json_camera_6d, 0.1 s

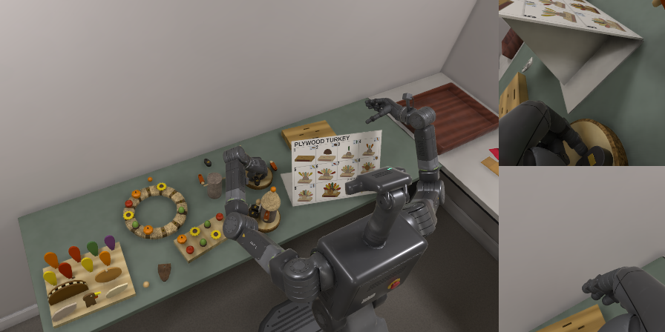R 483 -220 1622, -85 22 49, 19 -73 66, 96, tips 15 -12 123, 21 106 124, 4 106 125, -13 107 122, -28 104 102. L 31 55 1728, -8 50 86, -96 18 -19, 13, tips 15 -27 124, 15 -67 126, 7 -43 73, -10 -40 66, -21 -39 61. Base. Camera 1374, 7 -65 -75
{"right": {"position": [0.483, -0.220, 1.622], "rotation": [-0.499, -0.645, -0.579, 0.187, -0.732, 0.655], "gripper": 0.096, "thumb": [0.015, -0.012, 0.123], "index": [0.021, 0.106, 0.124], "middle": [0.004, 0.106, 0.125], "ring": [-0.013, 0.107, 0.122], "little": [-0.028, 0.104, 0.102]}, "left": {"position": [0.031, 0.055, 1.728], "rotation": [0.249, 0.847, -0.470, -0.965, 0.176, -0.195], "gripper": 0.013, "thumb": [0.015, -0.027, 0.124], "index": [0.015, -0.067, 0.126], "middle": [0.007, -0.043, 0.073], "ring": [-0.010, -0.040, 0.066], "little": [-0.021, -0.039, 0.061]}, "base": [0.000, 0.000, 0.000]}

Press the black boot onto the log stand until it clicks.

{"right": {"position": [0.483, -0.220, 1.622], "rotation": [-0.499, -0.645, -0.578, 0.187, -0.732, 0.655], "gripper": 0.096, "thumb": [0.015, -0.012, 0.123], "index": [0.021, 0.106, 0.124], "middle": [0.004, 0.106, 0.125], "ring": [-0.013, 0.107, 0.122], "little": [-0.028, 0.104, 0.102]}, "left": {"position": [0.032, 0.051, 1.722], "rotation": [0.250, 0.847, -0.470, -0.965, 0.176, -0.195], "gripper": 0.008, "thumb": [0.015, -0.032, 0.124], "index": [0.015, -0.060, 0.126], "middle": [0.007, -0.043, 0.073], "ring": [-0.010, -0.040, 0.065], "little": [-0.021, -0.039, 0.060]}, "base": [0.000, 0.000, 0.000]}
